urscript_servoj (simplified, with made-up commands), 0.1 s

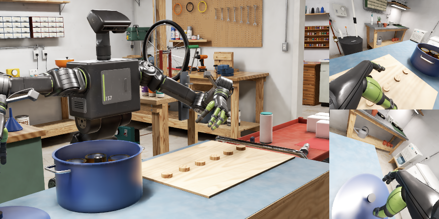R joints 117 83 -111 64 77 -62 24, 453 -706 1056, 0 1 -100, 76 -65 -1, 77, tips 15 1 125, 24 93 126, 6 93 125, -10 40 66, -21 39 60. L joints 47 42 -34 100 87 -67 30, 499 104 1038, -27 -65 -71, -93 38 1, 96, tips 15 10 124, 23 -100 126, 6 -104 125, -10 -40 66, -21 -39 60. Torso joints 444. Base. Camera 1516 -1179 1383, -68 71 -17, 72 69 -3
right: servoj([2.0356, 1.4451, -1.9365, 1.1108, 1.3355, -1.0849, 0.4145])
right: rq_move(50)
right: set_thumb([0.015, 0.001, 0.125])
right: set_index([0.024, 0.093, 0.126])
right: set_middle([0.006, 0.093, 0.125])
right: set_ring([-0.010, 0.040, 0.066])
right: set_little([-0.021, 0.039, 0.060])
left: servoj([0.8186, 0.7325, -0.5889, 1.7457, 1.5251, -1.1656, 0.5207])
left: rq_move(0)
left: set_thumb([0.015, 0.010, 0.124])
left: set_index([0.023, -0.100, 0.126])
left: set_middle([0.006, -0.104, 0.125])
left: set_ring([-0.010, -0.040, 0.066])
left: set_little([-0.021, -0.039, 0.060])
set_torso([0.444])
set_base([0.000, 0.000, 0.0000])

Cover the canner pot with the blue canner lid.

right: servoj([1.9226, 1.4251, -1.9697, 1.0552, 1.3303, -0.9713, 0.5285])
right: rq_move(48)
right: set_thumb([0.015, 0.000, 0.124])
right: set_index([0.024, 0.094, 0.126])
right: set_little([-0.021, 0.039, 0.059])
left: set_index([0.024, -0.104, 0.125])
left: set_middle([0.006, -0.105, 0.125])
left: set_ring([-0.010, -0.041, 0.066])
set_base([0.000, 0.000, 0.0003])
